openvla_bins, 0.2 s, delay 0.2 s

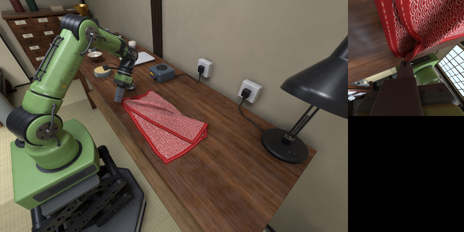R -278 -81 781, -29 95 13, 68 30 -67, 2. Camera 1295, 3 -73 -68

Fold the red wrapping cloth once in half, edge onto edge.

126 129 131 128 129 129 42
